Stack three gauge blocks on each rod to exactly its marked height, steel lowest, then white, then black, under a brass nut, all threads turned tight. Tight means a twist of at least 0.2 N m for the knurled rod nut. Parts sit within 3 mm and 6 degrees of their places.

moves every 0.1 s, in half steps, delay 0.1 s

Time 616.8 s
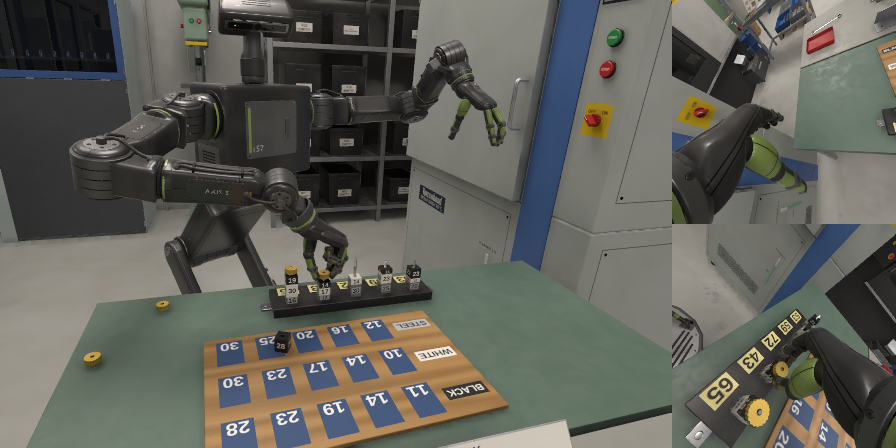C520 R496600448500600500589500545018t515530624i524563625m506563626r490543556l478542551e403540422 L589536516500600500429500571096t515512623i521394624m504394625r487393622l472396602e564523600

R499502497500576500500r500500502
R499502497500580500500t501509498i499497499m500496499
R500500500500586500500t501508498r499500500
R500500500498594499500t501507498m500497499
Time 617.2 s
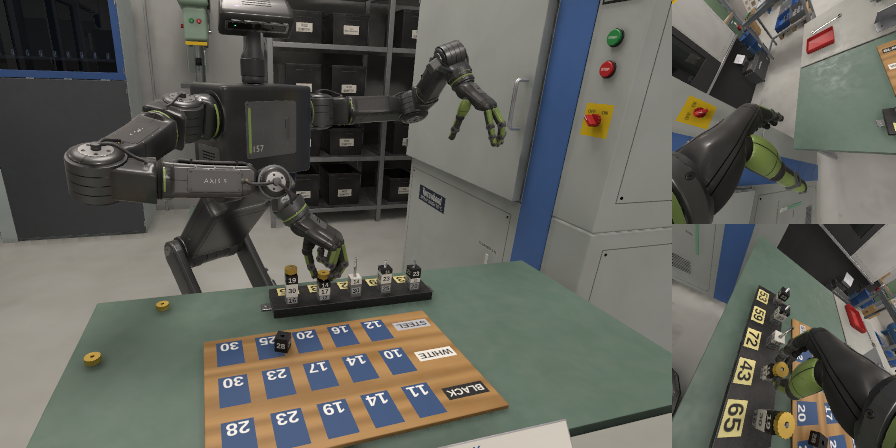C520 R496600449499600500600501490019t514529624i524563626m506563625r490543557l478542552e402543423 L589536516500600500429500571096t515512623i521394624m504394625r487393622l472396602e564523600

R501500498499600497500
R501500498501604498500e587542514
R500500500500598500500t501506499i500499500m500499500
R500498500499578502500t501502500i501500500m500499500
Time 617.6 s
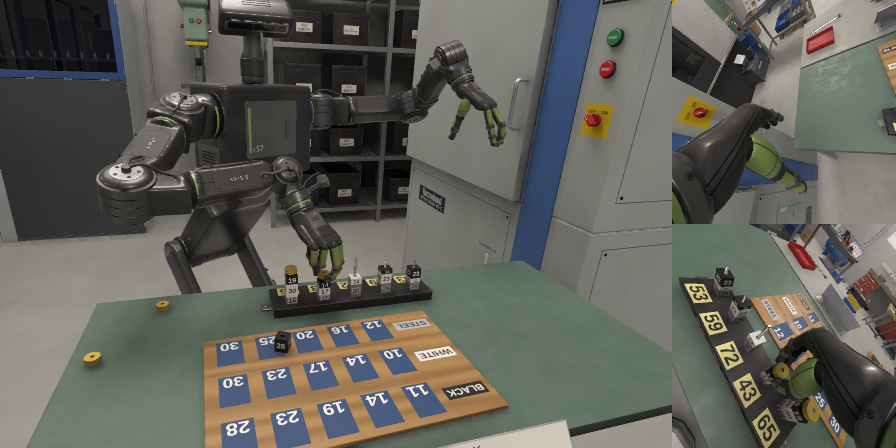C520 R497600449501600501568500427019t514528624i523562625m506563625r489542557l478542552e415552425 L589536516500600500429500571096t515512623i521394624m504394625r487393622l472396602e564523600

R497498501499554502500t501499500i500502500m500502500
R497500501499528502500t501497500i500504500m500504500
Rt501494500i500508500m500508500r500500501l500500501
Rt501494500i500507500m500508500r500500503
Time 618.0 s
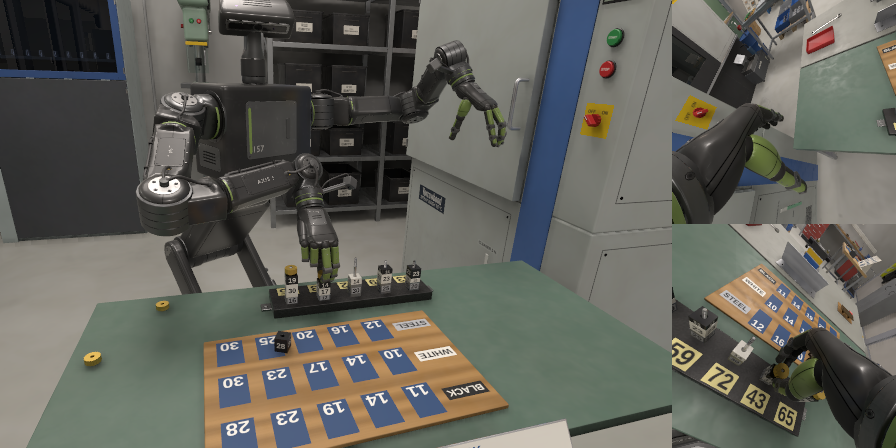C520 R497600449501600500531500405025t514525624i524565625m506566625r489542557l478542552e426558428 L589537516500600500429500571096t515512623i521394624m504394625r487393622l472396602e564523600

R496498500t501497500i500505500m500505500r500499504l501497503
Rl501499503
Rl501497504
Rr501498504
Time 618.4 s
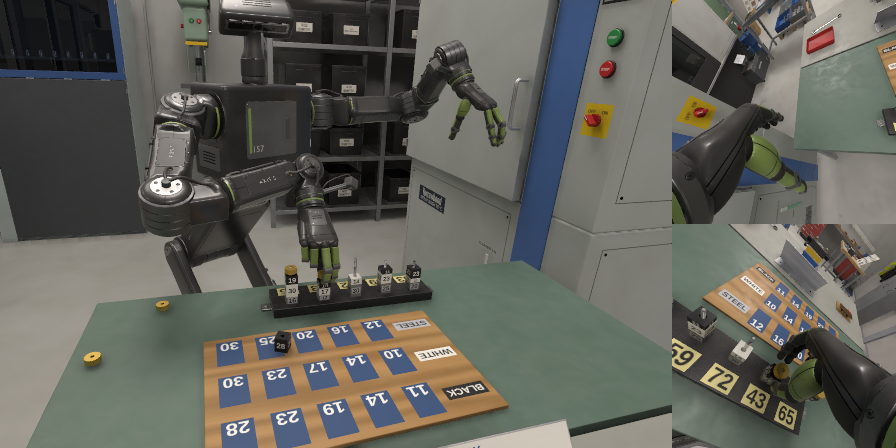C520 R497600449500600500532500405035t514521624i524571625m506572625r490542561l478540555e426558428 L589536516500600500429500571096t515512623i521394624m504394625r487393622l472396602e564523600

R496498498r500499505l501499503
Rr500499503
Rr500500502
Rl500500501
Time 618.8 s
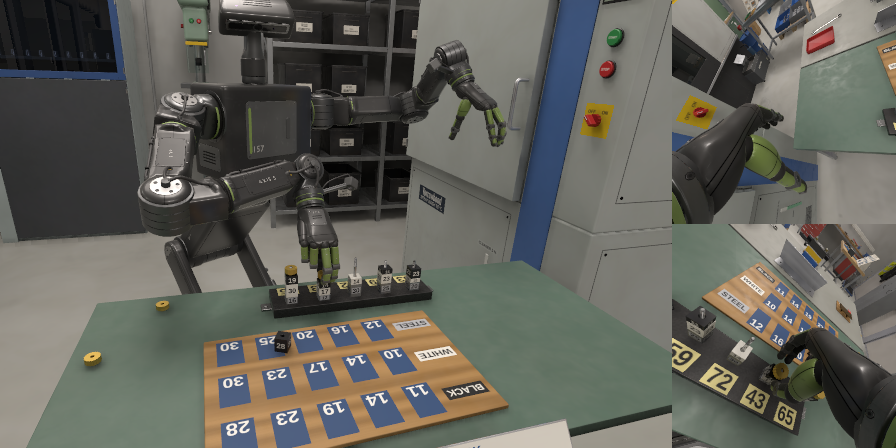C520 R497600448500600500532500405035t514521624i524571625m506572625r490540565l479539558e426558428 L589536516500600500429500571096t515512623i521394624m504394625r487393622l472396602e564523600

hold
R497498501500484500500
R496496503500460500500e465478485
R497496501500430500500
R496496498500406500500
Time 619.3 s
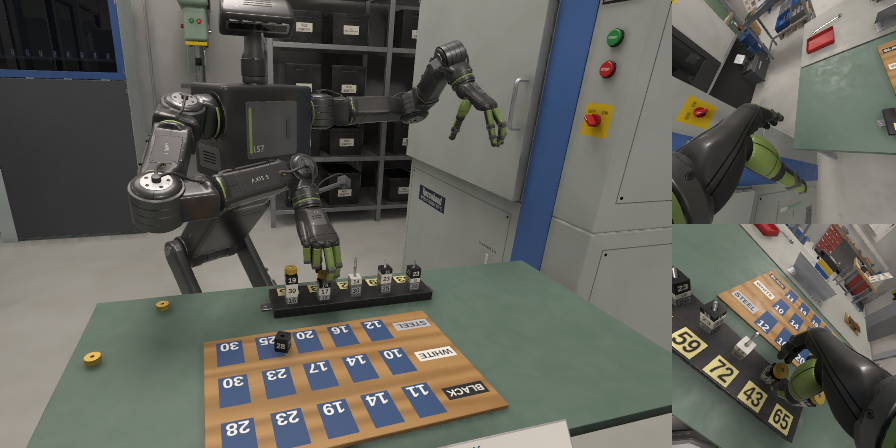C520 R497600449499600500558500418035t514521624i524571625m506572625r490540566l479539559e419554426 L589536516500600500429500571096t515512623i521394624m504394625r487393622l472396602e564523600

R496498500500394500500e406454483
R496498500500388500500
R497498501500398500500e444446491
R498496499501414498500
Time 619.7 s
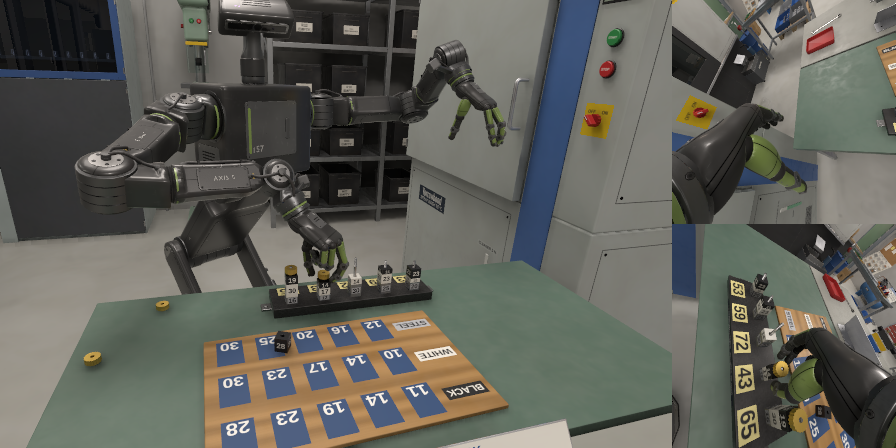C520 R496600449498600500597501475035t514521624i524571625m506572625r490540566l479539559e405546423 L589536516500600500429500571096t515512623i521394624m504394625r487393622l472396602e564523600

R498496499501424498500
R500498500503426499500
R500498500500426500500
R500496500500426500500t501503500i500499500m500497500
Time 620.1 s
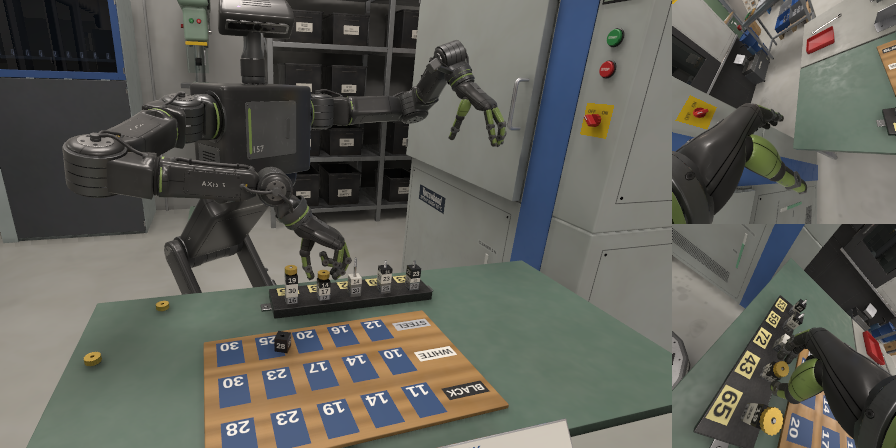C520 R496600448499600500595501532035t514521624i524571625m506572625r490540566l479539559e401539422 L589536516500600500429500571096t515512623i521394624m504394625r487393622l472396602e564523600

R499496502500418500500t501506500i500496500m500495500e538522501
R497498501501410498500m500495500
R497498501501402498500t500505500i500496500m500495500
R500498500500394500500t500504500i500496500m500495500
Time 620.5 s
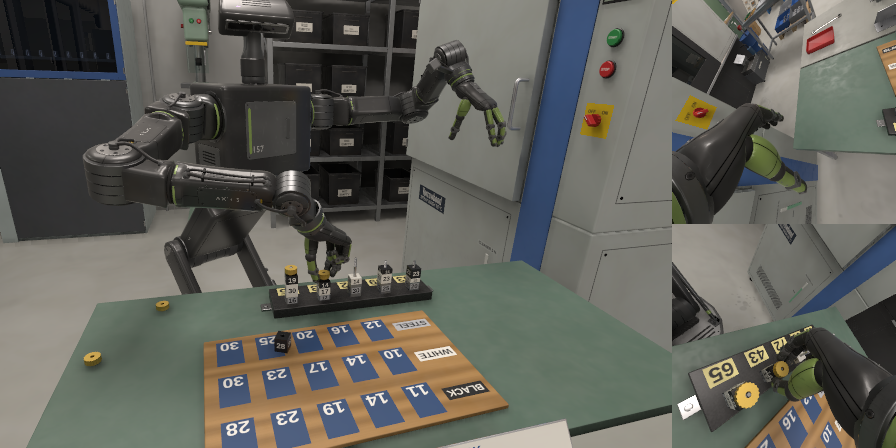C520 R496600448500600500558500581026t515527624i524568625m506567625r490540566l479539559e409542422 L589536516500600500429500571096t515512623i521394624m504394625r487393622l472396602e564523600

R501498503500400500500t500504500i500496500
R499498502500420500500t500501499i500501500m500499499
R497498501499458502500t500508498i499498499m500497498r500500499l500501499
R496498500499510502500t501512496i499496498m500495497r500500497l501500497e496494498
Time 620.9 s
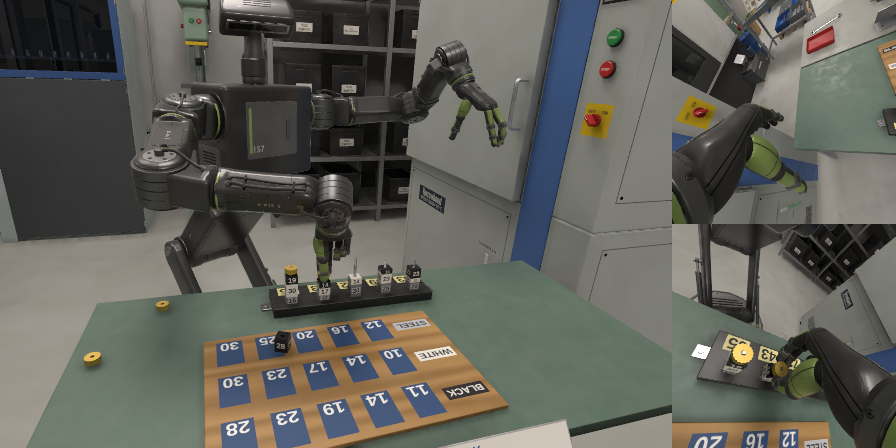C520 R497600448500600500497500600021t515528624i524566625m506564625r490540566l479539559e427544424 L589537516500600500429500571096t515512623i521394624m504394625r487393622l472396602e564523600

R496498500498554499500t500507498i500497499m500497499l501501497
R496498500498586499500t501509498i500497500m500496499r500500497
R496498500500602500500t502511497i499496499m500495498r500500497l501501498e411492490
R496498500501604498500t502513497i499495499m499494498l500500498
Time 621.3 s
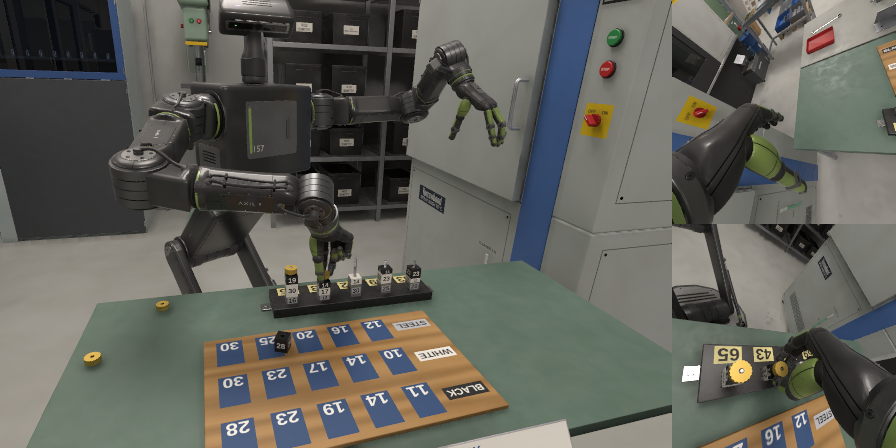C520 R497600448499600499540501591019t514530624i524565625m507564625r490540563l479540556e419544423 L589536516500600500429500571096t515512623i521394624m504394625r487393622l472396602e564523600

R497498501501598498500t503514496i499494498m499492497r500500497l500500498
R497498501501588498500t503515495i499493498r500500497l500500498
R499498502499578497500t503516495m500492497l500501498e467480499
R499498502499572497500t502512496i499494498m500494497r500501497l500501498
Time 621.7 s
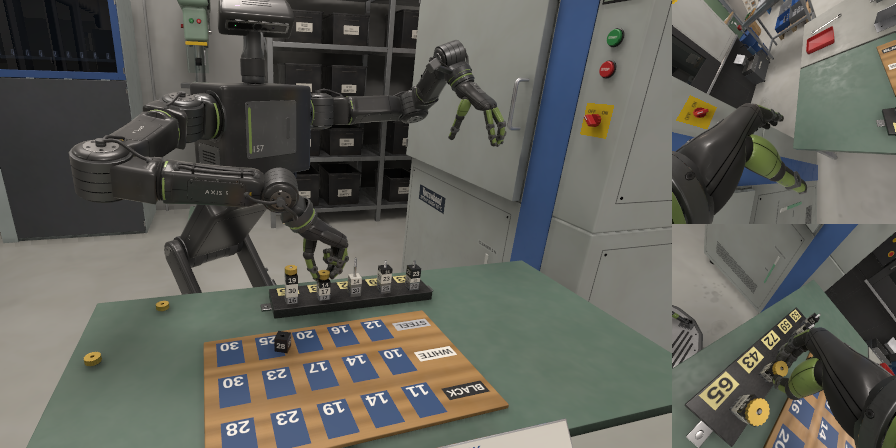C520 R496600448499600500590501545018t515531624i524565625m506563625r490540559l479540553e404541422 L589536516500600500429500571096t515512623i521394624m504394625r487393622l472396602e564523600

R499498502501572498500t501509497i499496499m500495498
R499498502501574498500l500501499
R499498502500576500500t501512496i499495499r499501499l500501499
R499496502500586500500t502515496i499494499m500493498
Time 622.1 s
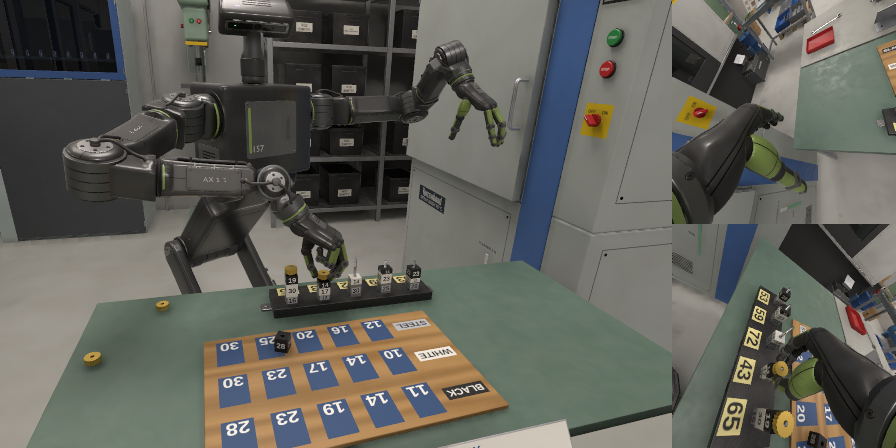C520 R496600449500600500600500492019t515530624i523565625m506563624r490541557l478541552e401541422 L589536516500600500429500571096t515512623i521394624m504394625r487393622l472396602e564523600

R502496501501598498500t502517495i499492498m500492497r500502499e558534504
R502496501499606497500
R502496501498608499500t502516495m500493497
R502496501500592500500t501507498i500498499m500497499r499500500e593534519
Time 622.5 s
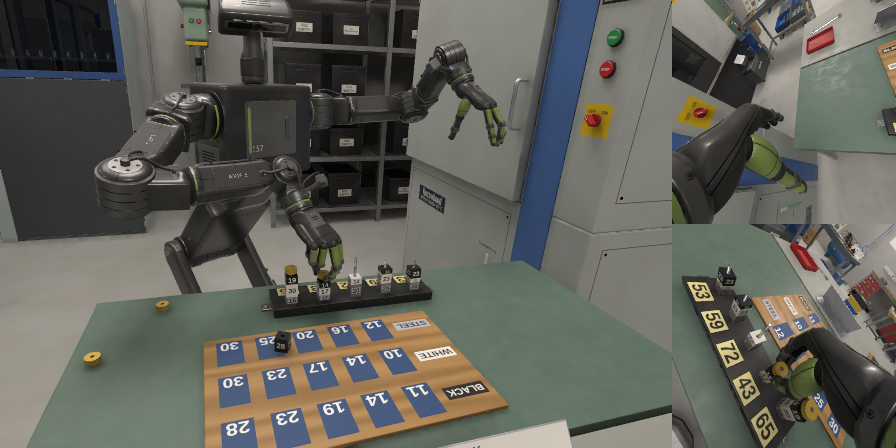C520 R496600449500600500569500428018t515530624i523564625m506563625r490543556l478542551e412548424 L589536516500600500429500571096t515512623i521394624m504394625r487393622l472396602e564523600

R502496501500568500500t501500500i500501500m500501500r499499500
R500496500500522500500t501498500i500504500m500503500
R498496499499474502500t501496500i500506501m500505500
R496498498499432502500t501494500i500506501m500507500r500499504l500499503
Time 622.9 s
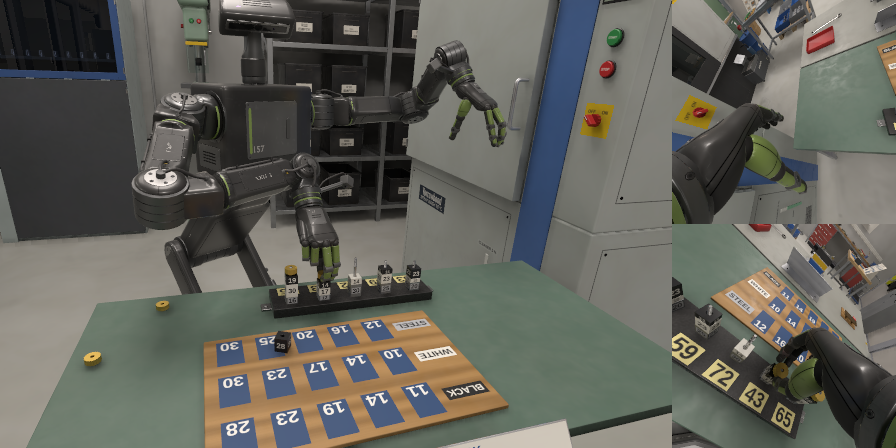C520 R497600449501600500542500409023t514527624i523566625m506565625r490542556l478542551e425554427 L589537516500600500429500571096t515512623i521394624m504394625r487393622l472396602e564523600

R496500498499404502500t501494500e412456479
R496500500499392502500t500496500i500502500r500499507l501498506
R496500500500390500500e424448492
R496498500502400501500r500500504l500500503
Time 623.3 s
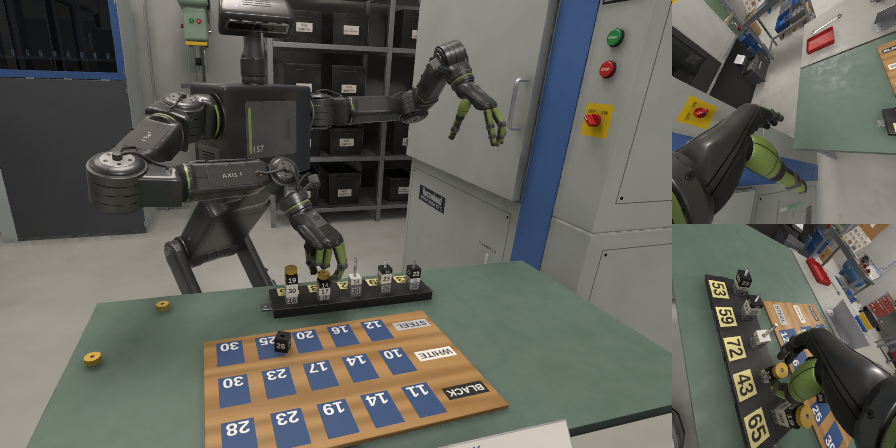C520 R496600449499600499591501458034t515522624i523571626m506571625r490540562l478540556e409546423 L589536516500600500429500571096t515512623i521394624m504394625r487393622l472396602e564523600

R498496499502414501500l500500502
R498498499501424498500r500500502
R498498499501428498500
R498498499500428500500l501500501
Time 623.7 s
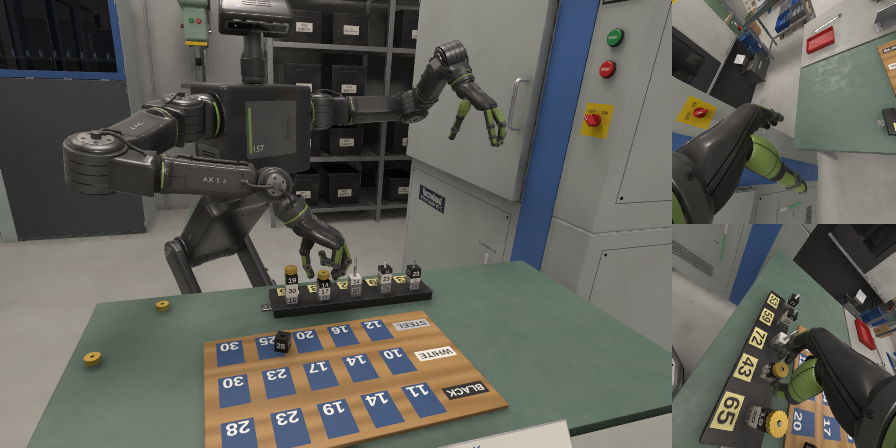C520 R496600448499600500597501526035t515521624i523571625m506572625r490540565l478539558e402537422 L589536516500600500429500571096t515512623i521394624m504394625r487393622l472396602e564523600

R500498500500426500500t500502500i500498500m500498500r500500501
R500496500500420500500t500510500i500495500m500496500e538524501
R499498502502410501500m500496500e551544505
R498498504502402501500t500504500i500495500m500496500
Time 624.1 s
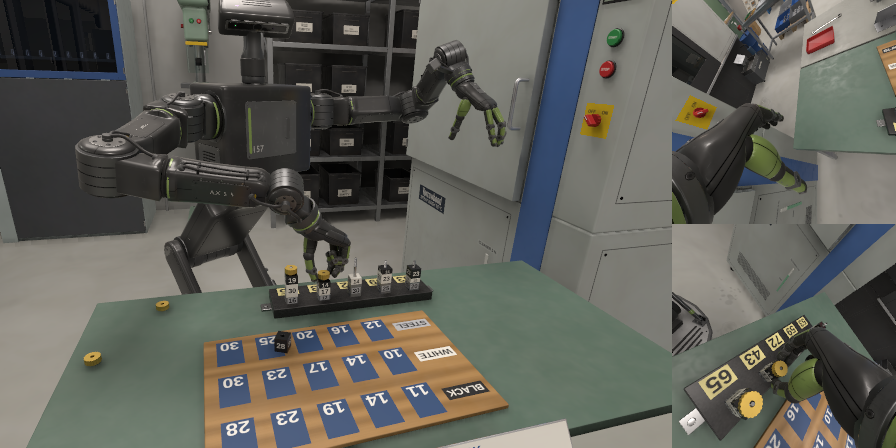C520 R496600448499600499572501570027t515526624i523568625m506569625r490540566l479539559e407539422 L589536516500600500429500571096t515512623i521394624m504394625r487393622l472396602e564523600

R499498502501394498500t500503500i500495500m500496500
R499498502501400498500t500498500m500496500
R499498502500420500500t500505499i500497499m500499499
R498498499497458501500t501513496i499495498m500497498r500500497l500500498
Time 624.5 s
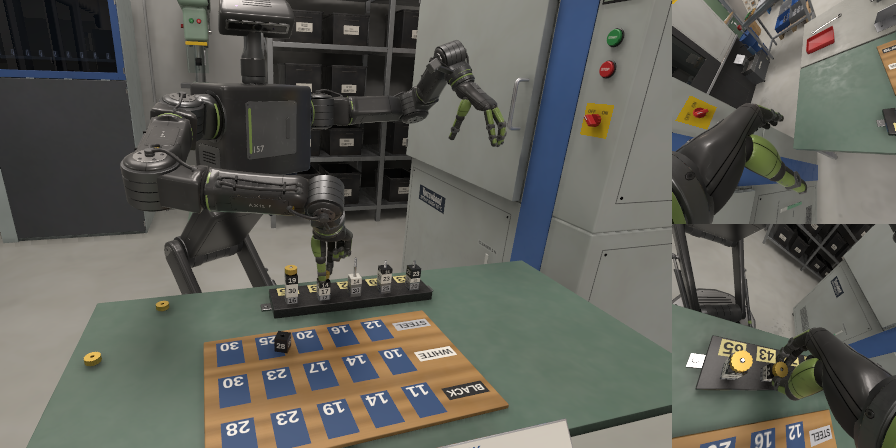C520 R497600448500600501506499600021t515528624i524564626m506564625r490540566l479539559e423545424 L589536516500600500429500571096t515512623i521394624m504394625r487393622l472396602e564523600

R498498499497508501500t501517495i499494498m500496498
R496498500500554500500t500509498i499496499m500498500l501500497e453498491
R496498500500588500500t501510497i499494498m500498499r500500497
R496498503498602499500t502511497m500497499l501501498
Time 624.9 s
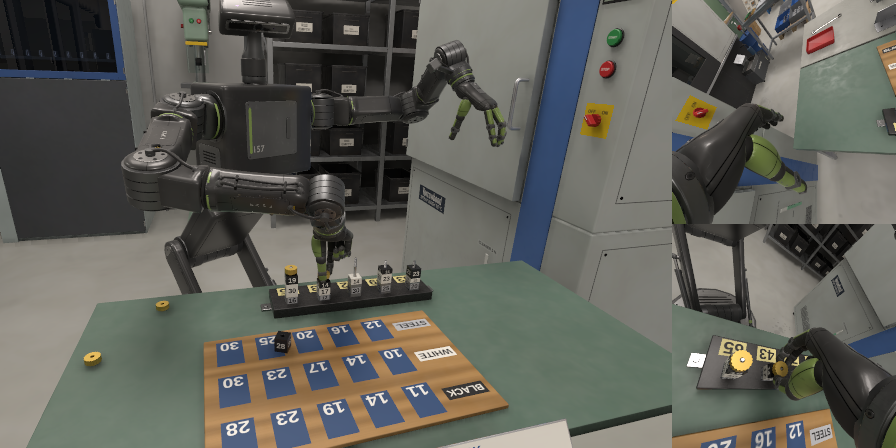C520 R497600448500600500523500597019t514531624i524565625m506564624r490540563l479540557e423544424 L589536516500600500429500571096t515512623i521394624m504394625r487393622l472396602e564523600

R497498501499602497500t503513496i499493498m500495498r500500497l500500498e416486494
R497498501501596498500t503515496i499493498r500500497l500500498
R497498501500584500500t503517495i499492498m500494498l500500498
R499498502500576500500r500501497l500501498
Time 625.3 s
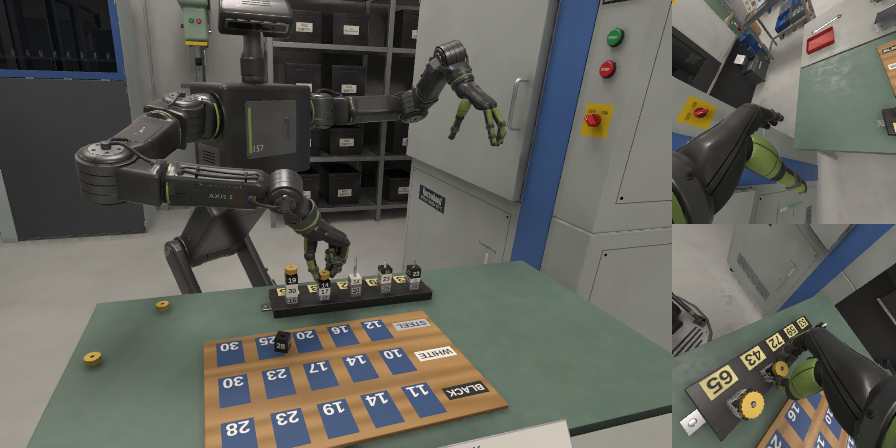C520 R496600448499600500582501557018t514531624i524564625m506564624r490540560l479540554e406542422 L589536516500600500429500571096t515512623i521394624m504394625r487393622l472396602e564523600

R499498502501574498500t503517495i498490498m500492498l500501498e480484499
R499498502501574498500i498490497m500493498r500501498l500501498
R499498502500574500500
R500498500500578500500t504515496i499492498m499495498r500501499l500501499
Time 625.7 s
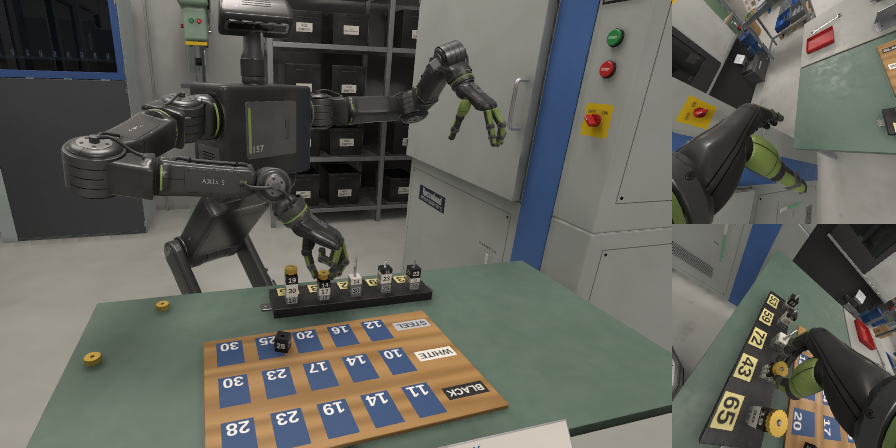C520 R496600449500600500600500507018t514531624i524564625m506564624r490541557l478541552e401540422 L589536516500600500429500571096t515512623i521394624m504394625r487393622l472396602e564523600

R500498500501588498500t504513496i499493498
R502498501499596497500t504512497i499494499m500496499r500501499
R502498501498604499500t503511497m500497499r500501499
R502496501500610500500t502509498i499496499m500498499e601544516
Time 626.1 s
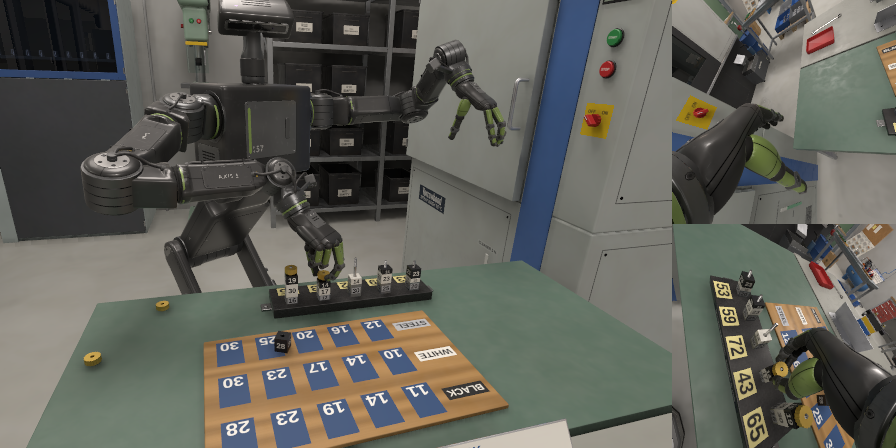C520 R496600449500600500583500444018t515530624i524564626m506563624r490542556l478542551e407546423 L589536516500600500429500571096t515512623i521394624m504394625r487393622l472396602e564523600

R502496501500594500500t501504499i500498499m500499499
R502496501499568502500t501500500i500501500m500501500r500499501
R500496500499522502500t501498500i500503500m500503500
R498498499499474502500t501496500i500506500m500504500
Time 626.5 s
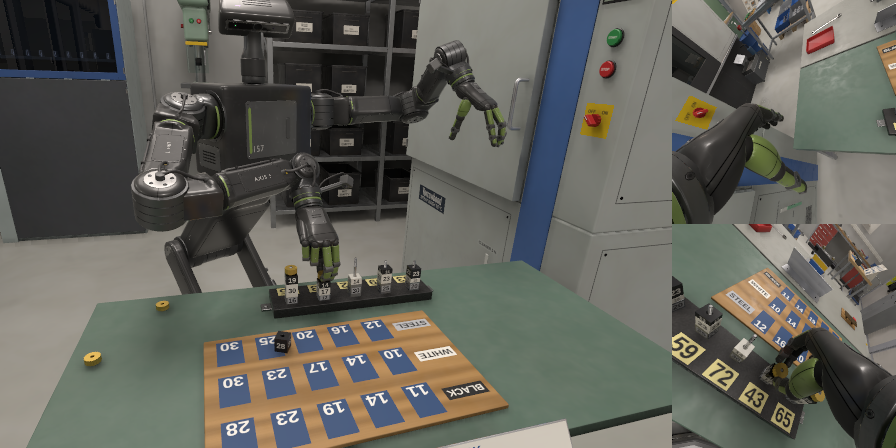C520 R497600449501600500537500407021t514528624i524564625m506565625r490542556l478542551e424555427 L589537516500600500429500571096t515512623i521394624m504394625r487393622l472396602e564523600

R495500497499434502500t501493500i500508500m500507500r500499502l500499503e438468481
R495500497499406502500t501493500i500506500m500505501r500499506
R495500497499392502500t500496500i500503500l501498506
R496500500499388502500t500499500l500499503e419450489
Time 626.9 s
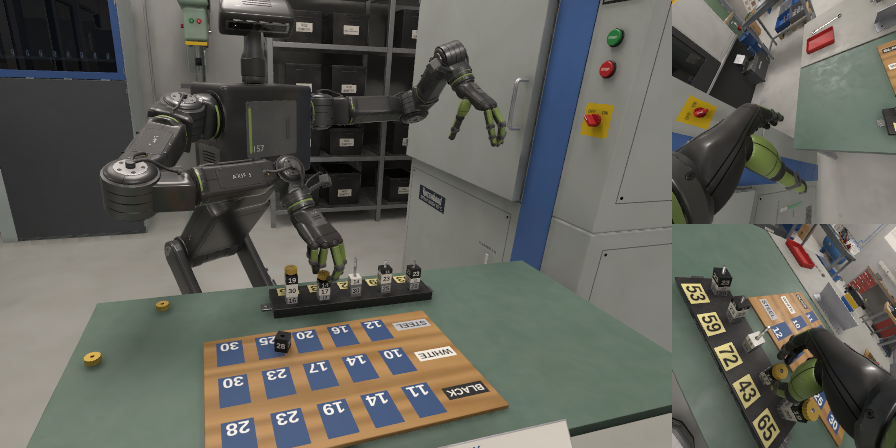C520 R497600449499600500580500440035t515521625i524572625m506571625r490541560l478541554e414549424 L589536516500600500429500571096t515512623i521394624m504394625r487393622l472396602e564523600

R497500501502400501500t500501500r500500502l500500503
R498498499502416501500r500500502l500500502e474456494
R498498499502424501500
R498496499501426498500r500500502
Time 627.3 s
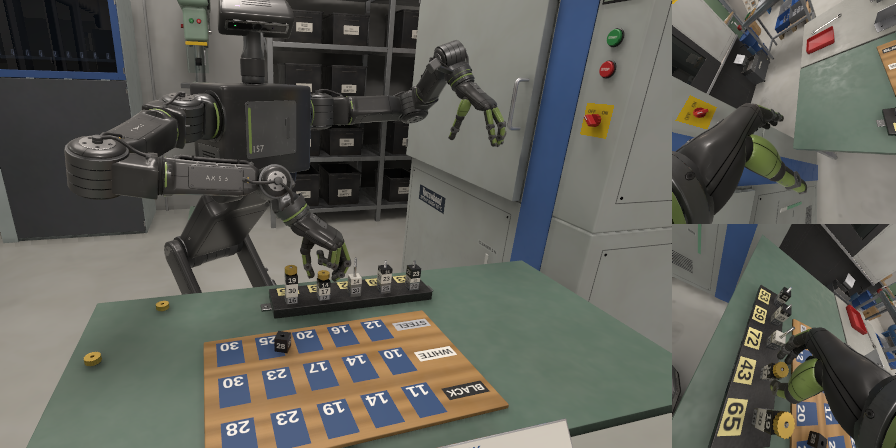C520 R496600449499600500599501513035t515522624i524572625m506571625r490540564l478540558e402538422 L589537516500600500429500571096t515512623i521394624m504394625r487393622l472396602e564523600

R498498499501428498500r500500502l501500501
R498498499500428500500t500503500i500497500m500498500l501499502
R500496500500420500500t500505500i500495500m500495500e539528501
R499498502502410501500t500505500i500495500
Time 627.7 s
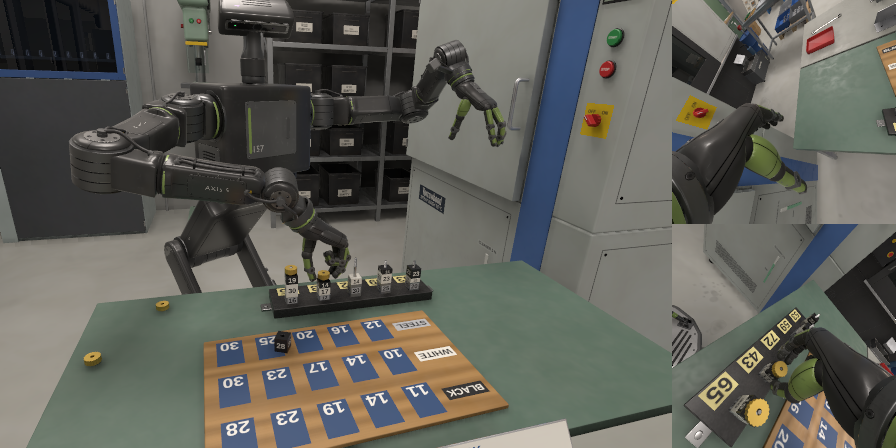C520 R496600448499600499582501557032t515523624i524570625m506570625r490540566l479539559e405537422 L589536516500600500429500571096t515512623i521394624m504394625r487393622l472396602e564523600

R499498502502400501500t500505500i500495500m500495500
R499498502501394498500t500505500i500495500m500495500
R499498502501400498500t500502499i500498499m500499499
R499498502500422500500t500508498i499496499m500497499r500500498l500500498e574496512
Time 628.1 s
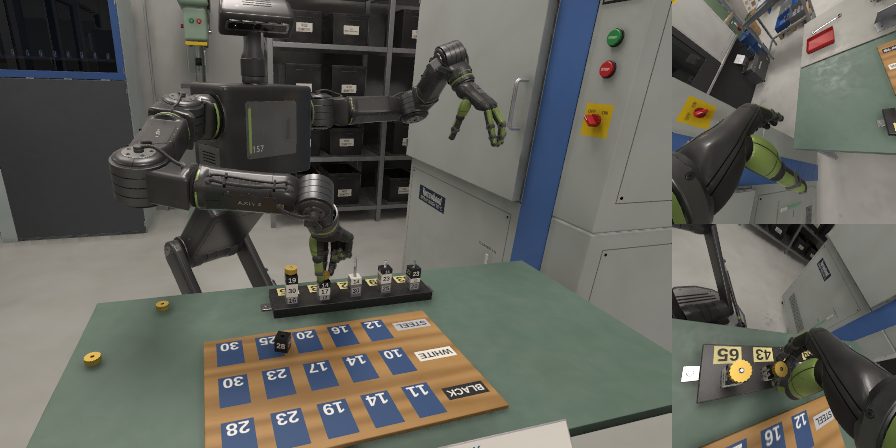C520 R497600448500600500522500598021t515528625i524565626m506564625r490540566l479539560e419543423 L589536516500600500429500571096t515512623i521394624m504394625r487393622l472396602e564523600

R497496501498448499500t501515495i499493497m500494497r500500497l500500497
R497498501498476499500t501518494i499491497m500492497l501500497
Rt501515496i499492498m500495498r500500497l501500497
Rt500512497i499494499r500500497
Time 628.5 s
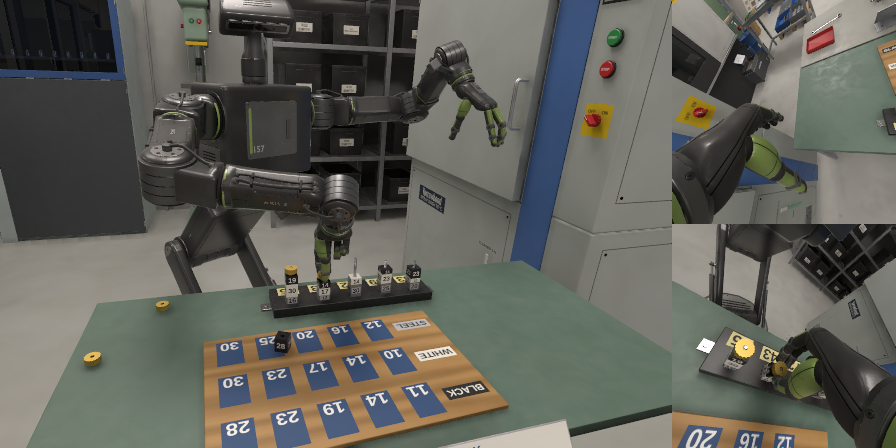C520 R497600448500600500490500599018t516530624i524564625m506562624r490540563l479539557e430543425 L589536516500600500429500571096t515512623i521394624m504394625r487393622l472396602e564523600

Rl500500498
Rt500511497m500496499r500500497l500500498
R497498501500502500500t500510497m500497499l500500498
R496498500500520500500t500509497i499495498r500500497l500501498
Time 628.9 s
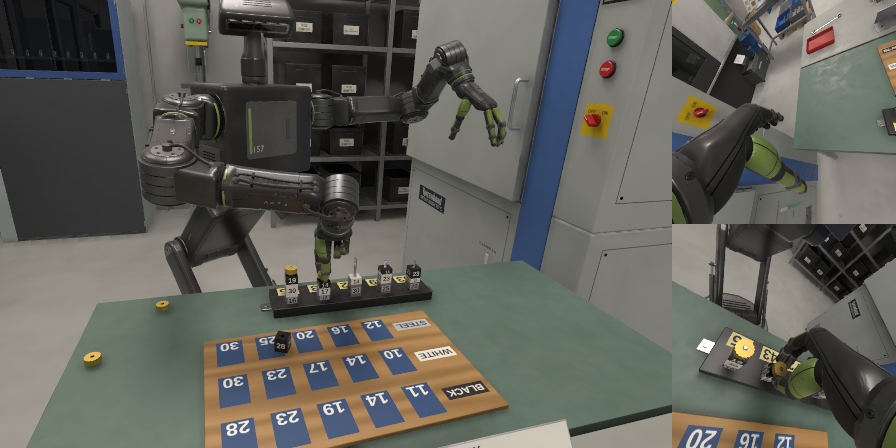C520 R497600448500600500490500600018t516530624i524564625m506562624r491540560l479539554e430543425 L589536516500600500429500571096t515512623i521394624m504394625r487393622l472396602e564523600

R496496500500544500500t500509498i499496499l500501498
R496498500500574500500t500509498m500497499r499501498
R496498500500598500500t501510498l500501499e412492488
R496498500500602500500i500495499l500501499
